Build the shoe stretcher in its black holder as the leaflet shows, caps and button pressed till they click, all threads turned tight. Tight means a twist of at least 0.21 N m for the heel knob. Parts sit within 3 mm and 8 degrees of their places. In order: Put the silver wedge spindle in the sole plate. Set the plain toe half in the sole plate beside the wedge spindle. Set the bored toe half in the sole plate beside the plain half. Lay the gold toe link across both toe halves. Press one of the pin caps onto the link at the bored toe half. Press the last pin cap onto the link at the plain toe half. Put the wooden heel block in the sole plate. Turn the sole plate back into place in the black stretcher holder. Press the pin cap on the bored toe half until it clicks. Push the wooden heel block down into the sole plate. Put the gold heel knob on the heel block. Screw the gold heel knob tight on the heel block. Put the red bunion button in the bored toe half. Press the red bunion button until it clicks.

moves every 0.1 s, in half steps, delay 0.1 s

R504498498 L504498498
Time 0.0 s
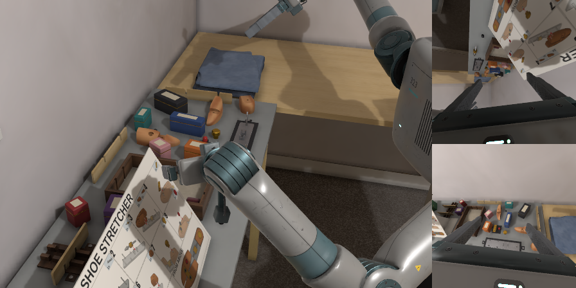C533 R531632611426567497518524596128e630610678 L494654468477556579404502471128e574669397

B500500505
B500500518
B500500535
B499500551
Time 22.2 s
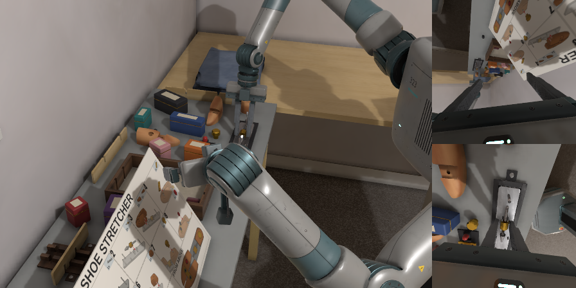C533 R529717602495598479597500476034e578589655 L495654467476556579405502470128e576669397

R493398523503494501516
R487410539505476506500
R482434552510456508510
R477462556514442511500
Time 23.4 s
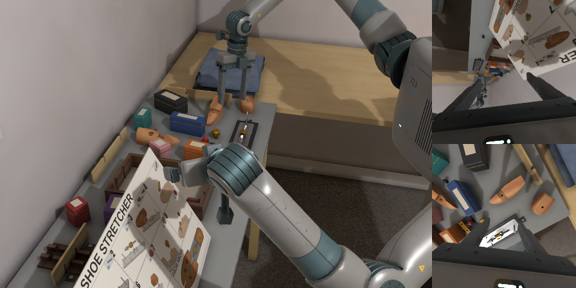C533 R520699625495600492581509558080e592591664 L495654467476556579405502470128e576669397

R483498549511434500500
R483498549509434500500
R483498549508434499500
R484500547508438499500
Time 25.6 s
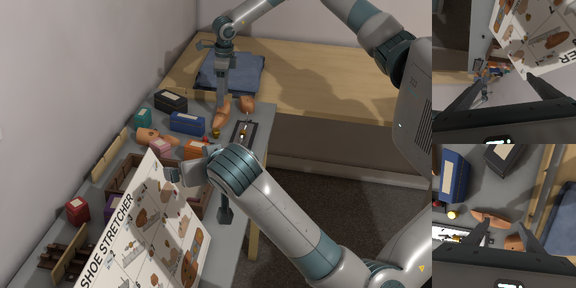C533 R513711645500600500518500598080e586602665 L495654467476556579405502470128e576669396

R502526499e485514496
R502518499e488512497
R504518500
hold
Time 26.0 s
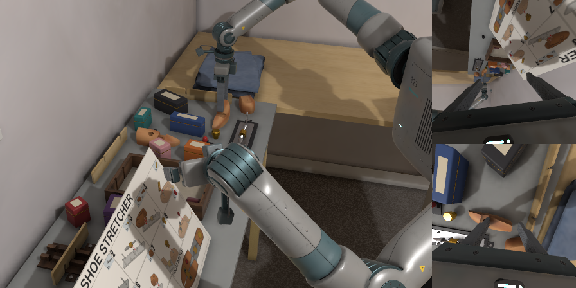C533 R513714645499600499518501598080e585605665 L495654467476556579405502470128e576669397

hold
hold
hold
R506516504505500498500
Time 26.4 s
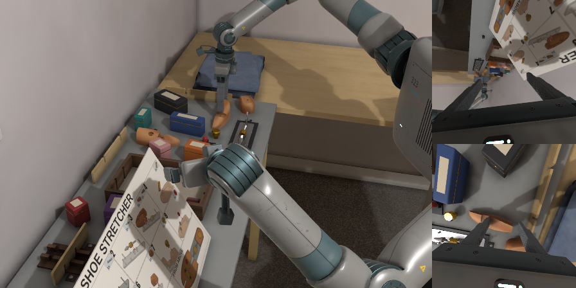C533 R513715644499600498518502598080e585605665 L495654467476556579405502470128e576669397

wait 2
R514494496505502498500
R521472488505504498500
R525452482505506498500
R524438480504506498500
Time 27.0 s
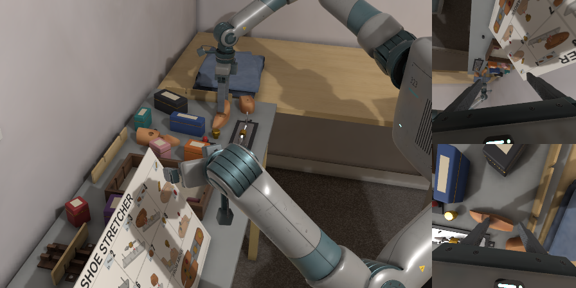C533 R514714644499600499519501598080e586605666 L495654467476556579405502469128e576669397

R522446481
R516460486
R510478493
hold
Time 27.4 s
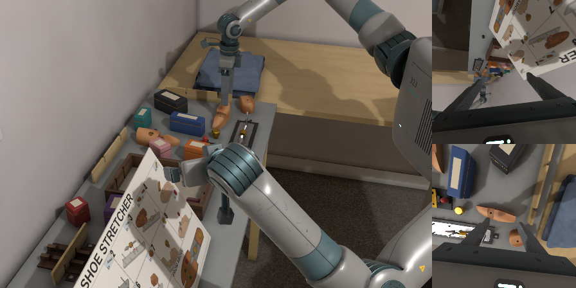C533 R517705640500600500521500598080e590600666 L495654467476556579405502469128e576669396

hold
hold
hold
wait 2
R502520499
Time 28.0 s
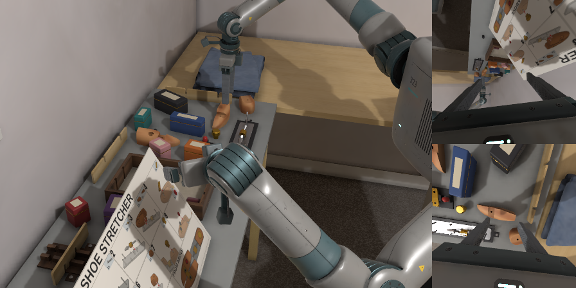C533 R517704641500600500521500598080e590600666 L495654467476556579405502470128e576669397

R502542499
R504556498500502500500
R502554499
R502542499
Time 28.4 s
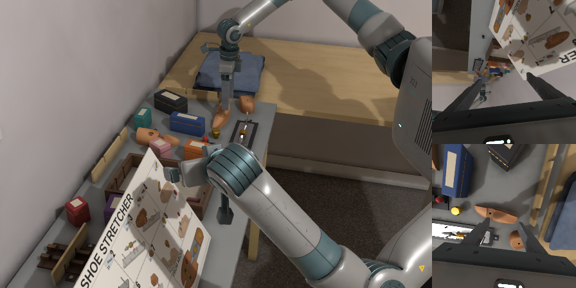C533 R517711640500600500522500598080e588601666 L495654467476556579405502469128e576669397

R502530499
R504516498
hold
hold
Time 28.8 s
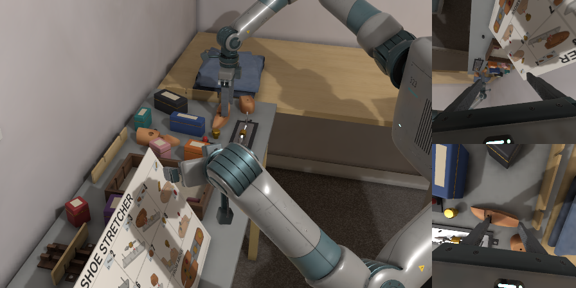C533 R517717641500600500522500598080e585604665 L495654467476556579405502470128e576669396

hold
hold
R502498499500500500460
R502496499500500500460
R502496499500500500460
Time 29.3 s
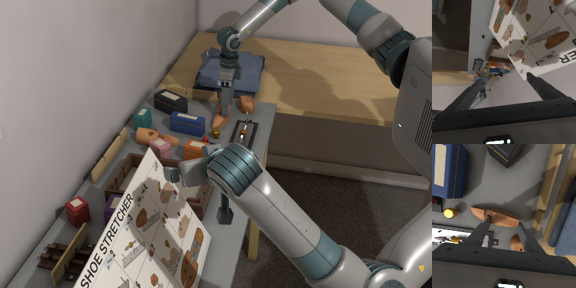C533 R517717641500600500522500598070e586604665 L495654467476556579405502470128e576669396

R504496498500500500490
R503496497500500500490
R503496497500500500490
hold
hold
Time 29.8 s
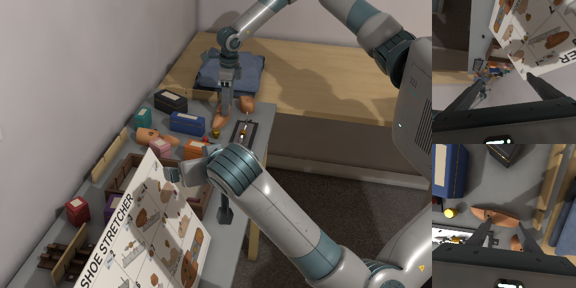C533 R517717640501600500522500598070e585604665 L495654467476556579405502470128e576669396

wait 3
R502470499
R504442498
R506408493e529476507
R509392481501500502500
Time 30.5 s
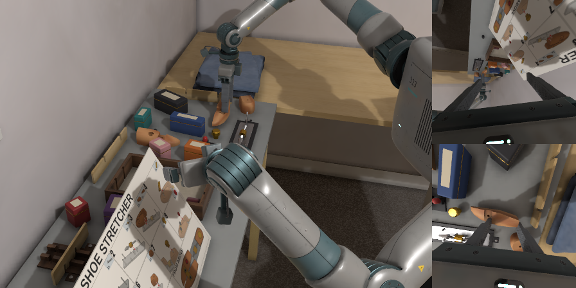C533 R517712640500600500522500598070e587602665 L495654467476556579405502470128e576669396

R515396451502500504500
R523412419503500507500
R530444392505500511500
R534470377505500511500
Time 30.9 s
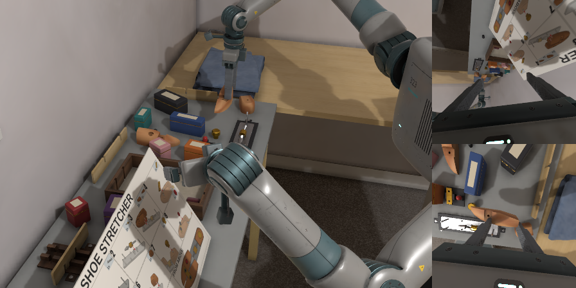C533 R520695631497600502522499598070e592596666 L495654467476556579405502470128e576669396

R539490368502500510500
R540498366497502503500
R542500365494502496500
R543502367493502490500
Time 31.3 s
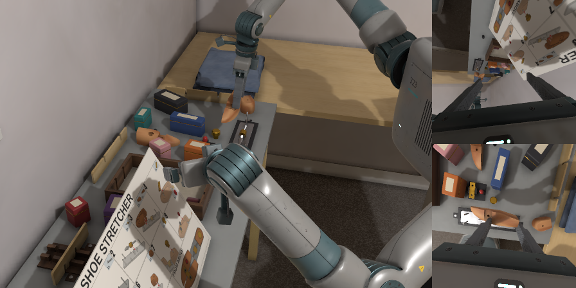C533 R526693609492600504523498597070e588585658 L495654467476556579405502470128e576669397

R542508375494500487500
R537520387495500489500
R529534414496500491500
R519544441
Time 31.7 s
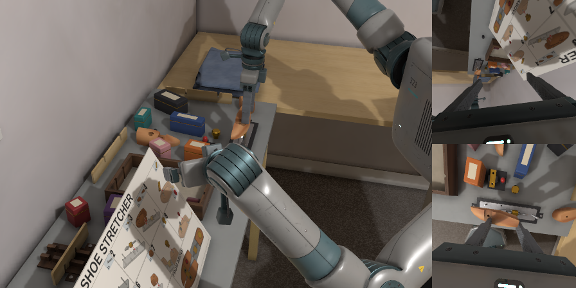C533 R532695589499600502523499597070e575578646 L495654467476556579405502470128e576669397

R511544466
R506536484
R504522494
hold
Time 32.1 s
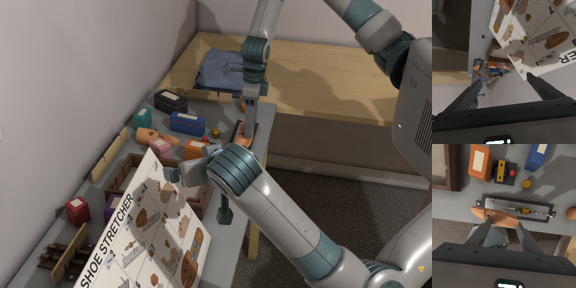C533 R534703583500600500523500597070e566580638 L495654467476556579405502470128e576669397

hold
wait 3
R501498502
hold
R501498502
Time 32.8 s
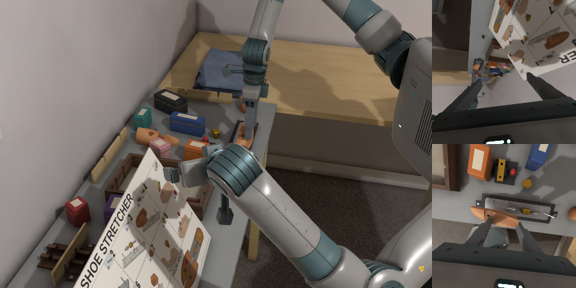C533 R534704583500600500523500597070e566580638 L495654467476556579405502470128e576669396

hold
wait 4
R502500499
R502504499
R502508499
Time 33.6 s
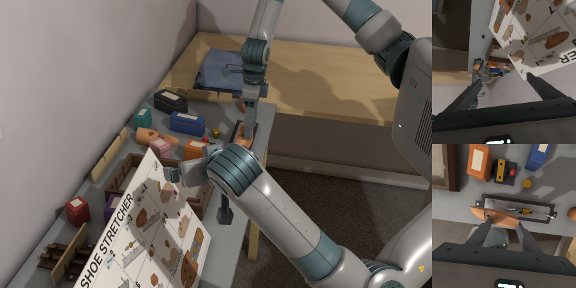C533 R534704583500600500523500597070e566580638 L495654467476556579405502470128e576669397

R502510499498500501500
R502512499
R504512498
R504512500
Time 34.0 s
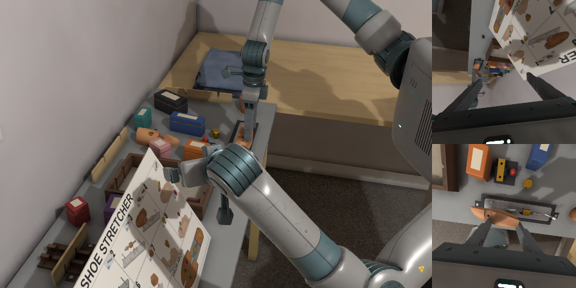C533 R534706583500600500523500597070e565581638 L495654467476556579405502470128e576669397

R502510499
R502510499
R502510499
R502512499
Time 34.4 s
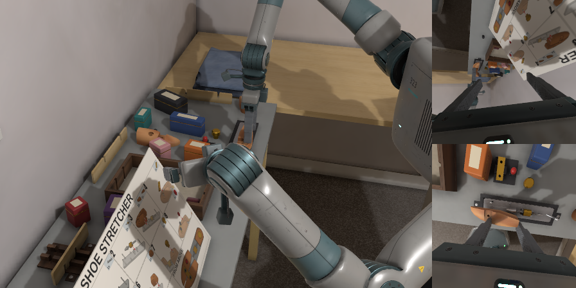C533 R534708583500600500523500597070e564582638 L495654467476556579405502470128e576669397

R502512499
R502512499
R502510499
R503510501
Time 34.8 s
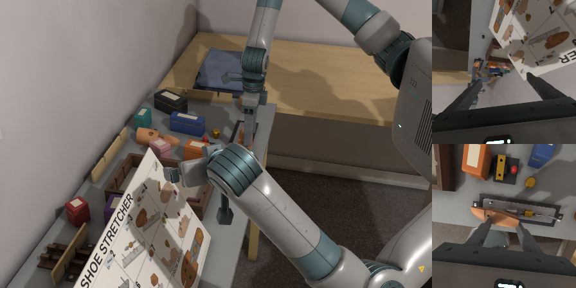C533 R534710583500600499523501597070e563584637 L495654467476556579405502470128e576669397

R503510501
R503512501
R502512499
R502512499
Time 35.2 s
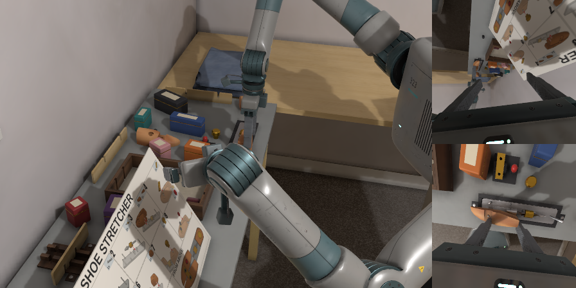C533 R534713583500600499523501597070e562585637 L495654467476556579405502470128e576669397

R502510499
R502508499
hold
hold
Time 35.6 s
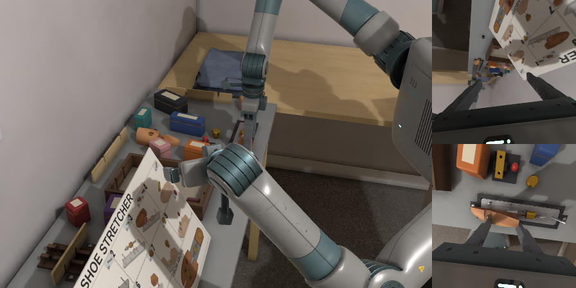C533 R534715583500600499523501597070e560586636 L495654467476556579405502470128e576669397

hold
hold
R502498499500500500510
R502498499500500500506
hold
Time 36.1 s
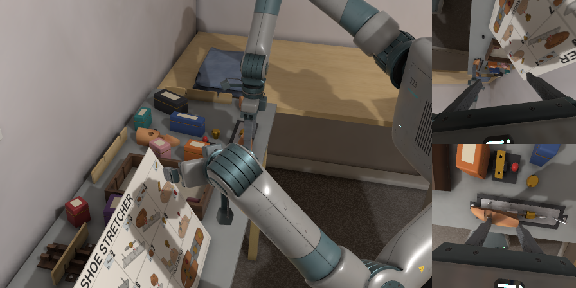C533 R534715583500600500523500597080e560586636 L495654467476556579405502470128e576669397

hold
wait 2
R504472498 L524506485496500502500
R504444498 L545514469491502504500
R504416498 L568524447478506510500
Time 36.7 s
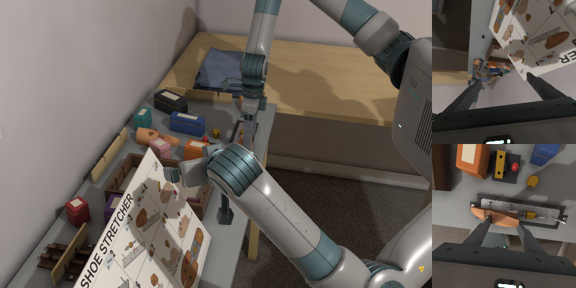C533 R534714583500600500523500597076e560586636 L495654467476556579405502470128e576669396

R504404498 L581528437465512516500
R504408498e544466520 L583532432453516521500
R503422501 L581534432446520522500
R503442501 L579534431442522522500e543462441
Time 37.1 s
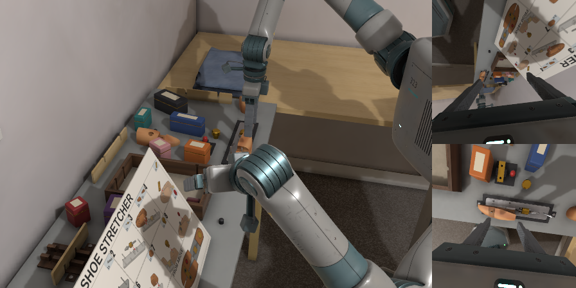C533 R534699583500600500523501597076e569578640 L508659457474567569404489475128e584669386

R501458502 L579532431440524518500e545444436
R502476499 L579530431441526516500e547434435
L581528431440526514500e552426435
L581528431441528511500e553420439
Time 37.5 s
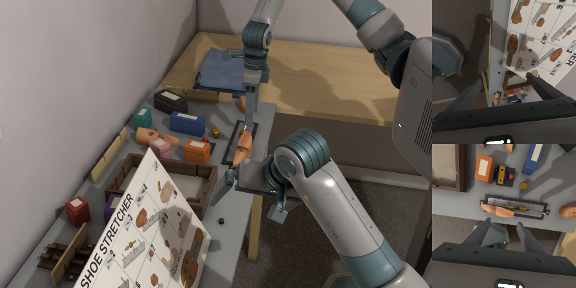C533 R534691583500600499523501597076e573576642 L521665445473585546404471496128e593661375

L580526429441528509500e552424446
R503498501 L578526430442528507500e546428457
L579524431443528504500e544432462
L578524434446526502500e546428466
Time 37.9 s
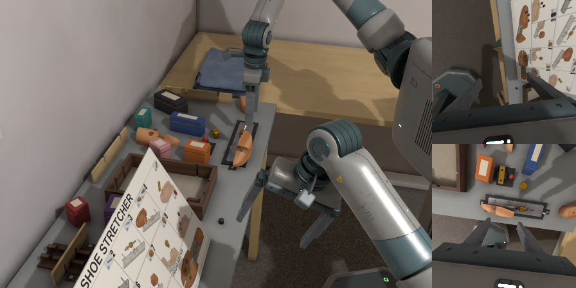C533 R534691583500600500523500597076e573575642 L534670433471594518408468522128e602648365

L576522435452524500500e551434466
L568518443464518499500e548452474
L560516453477512497500
L548514465488506497500
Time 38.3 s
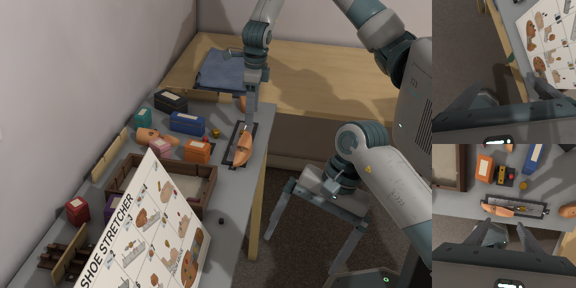C533 R534691583500600500523500597076e573575642 L547674422471595494413476544128e611637359

L535510475495504498500
L520504486497502499500
hold
hold
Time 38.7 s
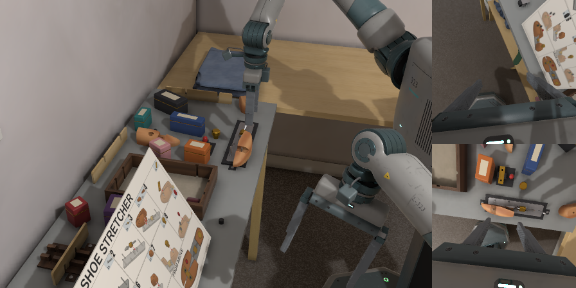C533 R534691583500600500523500597076e573575642 L554677417472595489415480548128e618636356

hold
hold
hold
L503498501
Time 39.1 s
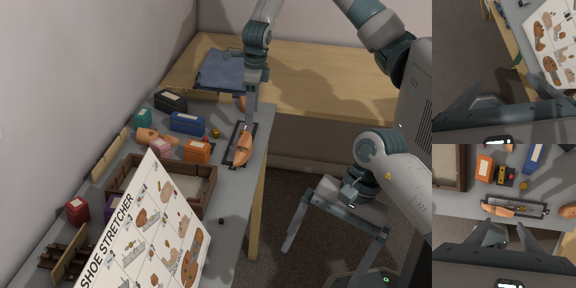C533 R534691583500600500523500597076e573575642 L554676417472595489415480548128e618636356

hold
L504498500
hold
L503498501
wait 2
L503498501 B504499496
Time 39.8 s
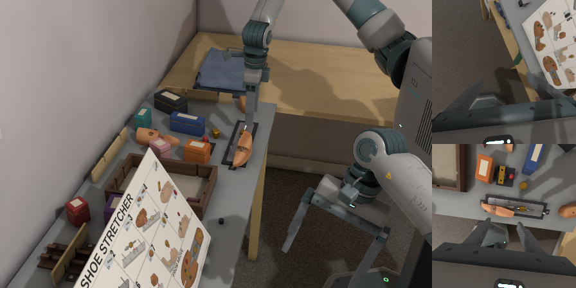C533 R534691583500600500523500597076e573575642 L554676417472595489415480548128e618636356

B514494485
B528488471
B540484460
B544482456
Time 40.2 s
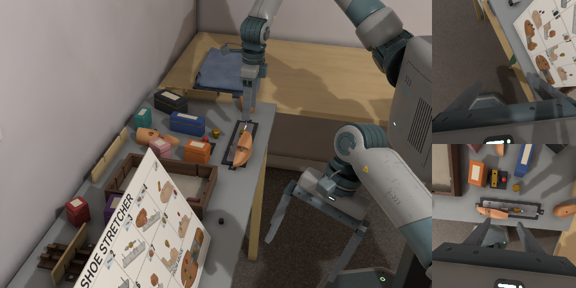C533 R531690591500600500528500596076e572575646 L542676424471595491418479553128e606636359

B541483459
B530487469
B515494484
hold
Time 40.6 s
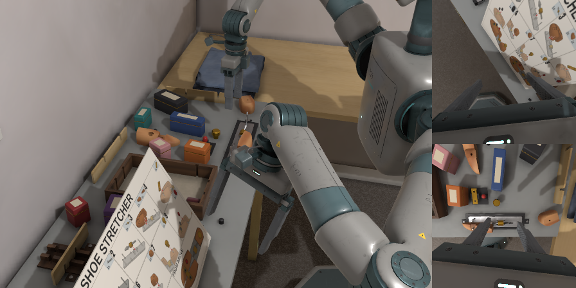C533 R521692609501600499538500592076e570575660 L514677442471595493423481561128e570636371

hold
hold
hold
hold
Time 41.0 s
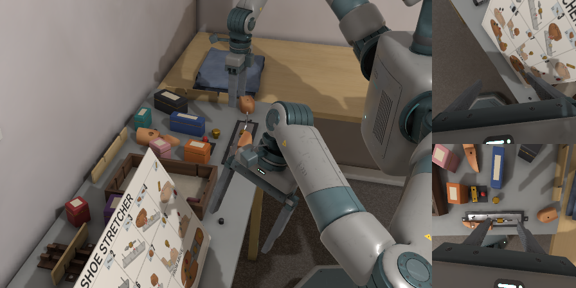C533 R523690608500600500539500592076e571575661 L517676441470595494424480561128e569636371

hold
hold
hold
hold
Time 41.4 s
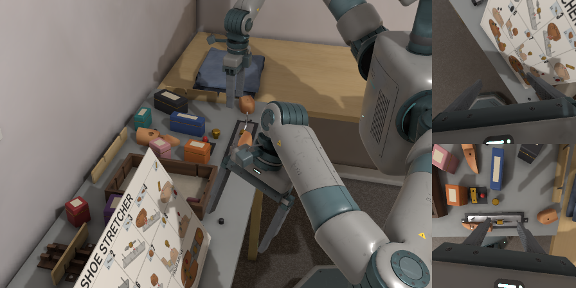C533 R522691609500600500539500592076e571575660 L516676442470595494423480561128e569636372

hold
hold
hold
hold
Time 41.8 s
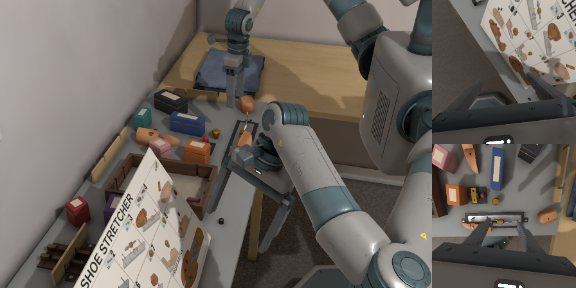C533 R522691609500600500539500592076e571575660 L516676442470595494423480561128e569636372

R504498502
R502496506
R501494512501500502500
R501490519
R499488524502498503500
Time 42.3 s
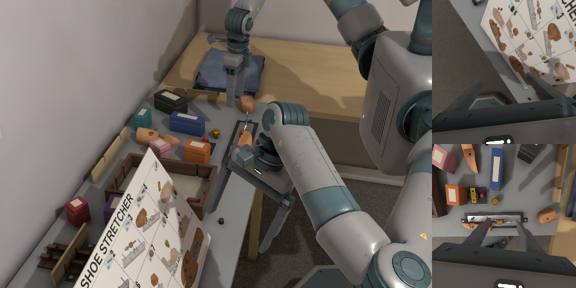C533 R522690609500600500539500592076e571576661 L516676442470595494423480561128e569636372

R501486531501498504500
R502484535502498506500
R502484539502498506500
R503482544503498505500e537500519
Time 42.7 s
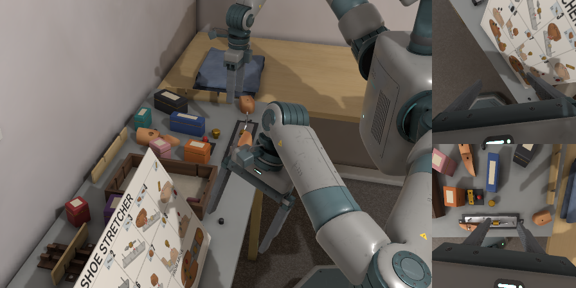C533 R522688614498600500538501593076e576576664 L516676442470595494423480561128e569636372

R503482548503496505500e540502521
R504480553503496505500e544506523
R508482555502496506500e550514529
R509482557502494506500e552518531
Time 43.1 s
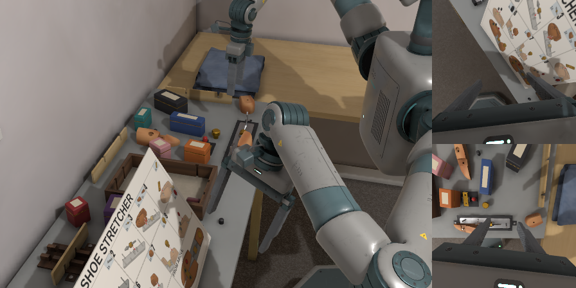C533 R522686622494600502536501593076e584577669 L516676442470595494423480561128e569636372

R512484557502494506500e552524531
R513486556502492506500
R514490553502492506500
R515494552502492506500
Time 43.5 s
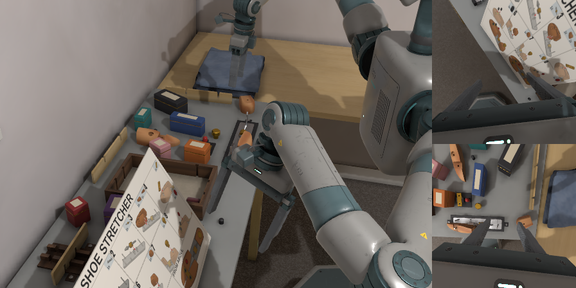C533 R524683632491600502532502595076e595581675 L516676442470595494423480561128e569636372

R516498549502490506500
R515500545501488504500e548552533
R517504539501486504500e545560532
R515508533499484503500e540566531
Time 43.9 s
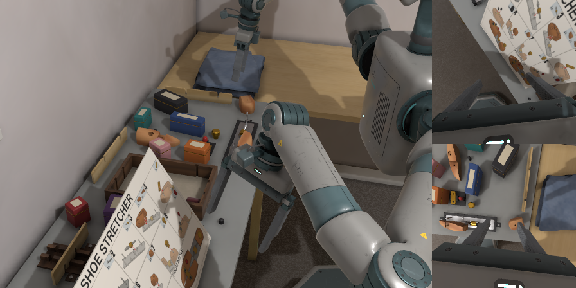C533 R526682641487599501527503596076e605589681 L516676442470595494423480561128e569636372

R513514527498482504500e535568527
R509516521498480504500e529574526
R504520514498478504500e520576523
R502522506498476504500e514584522
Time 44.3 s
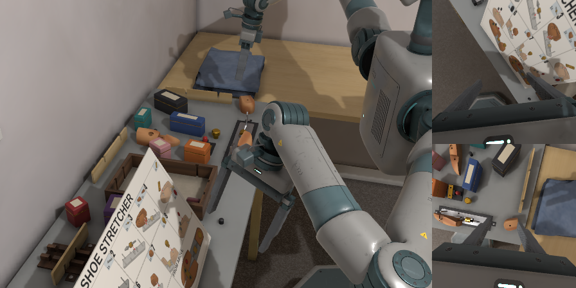C533 R528685646484599497515505599076e613605687 L516676442470595494423480561128e569636372

R498524497498474504500e505586518
R493524490498472504500e493590514
R488524482499470506500e486592512
R482522476501466504500e474592508
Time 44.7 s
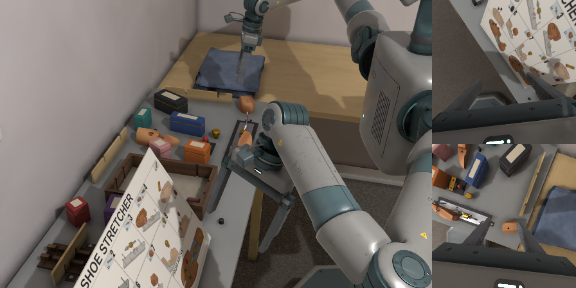C533 R527689646483598494501507600076e614615689 L516676442470595494423480561128e569636372

R477520469501464504500e467588505
R474516464502462506500e458586499
R470514458502462506500
R466510453503462508500e444578492
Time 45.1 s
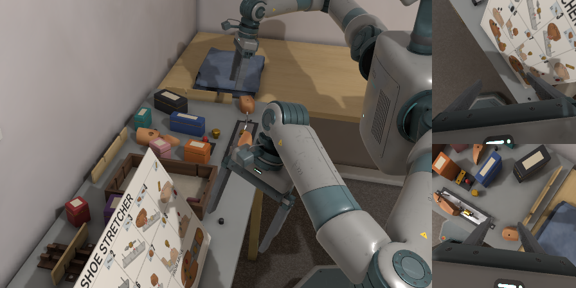C533 R523693642482598490480507598076e610629690 L516676442470595494423480561128e569636372

R462504451504460507500e437556489
R458498448507458507500e433538487
R454494442508454509500e422540480
R455490439510454508500e418536478
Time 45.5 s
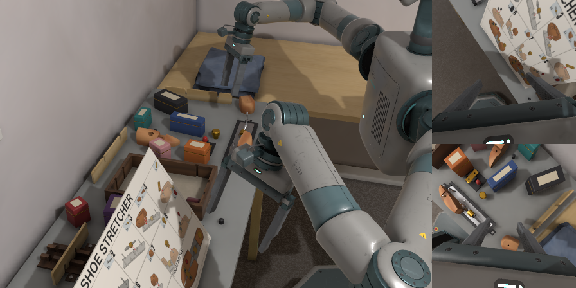C533 R516694633481597487455503589076e597642688 L516676442470595494423480561128e569636372

R458486444511458509500e424528476
R459480446511460509500e426520475
R460476447513460508500e425514473
R461474449514462507500e423504472
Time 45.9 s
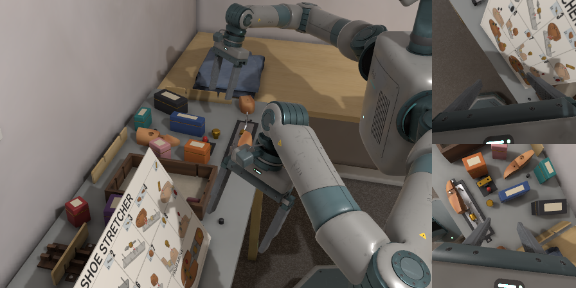C533 R508692623479597488434494575076e584646684 L516676442470595494423480561128e569636372

R462472451516462509500e428500471
R463468455516464509500e432496471
R467468457516466509500e433490468
R469466461517470508500e437486470
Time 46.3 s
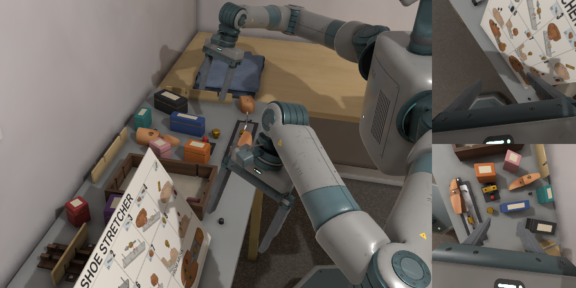C533 R502688616477597492420486559076e575646680 L516676442470595494423480561128e569636372

R473466463517472508500e443482473
R475466466516474509500e447480471
R477468469514476507500e453480473
R480468473514478507500e455480472
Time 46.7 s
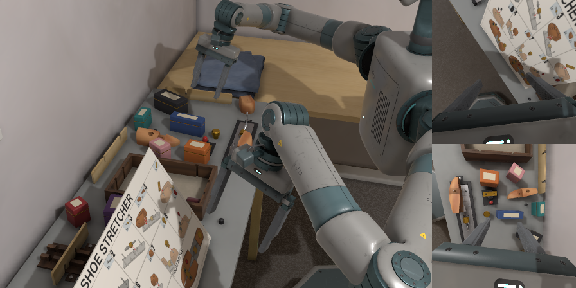C533 R497683609473596497412477542076e565642675 L516676442470595494423480561128e569636372

R482468476513480506500e459482474
R484472479513482506500e467478479
R486476483511484505500
R490478485509488503500
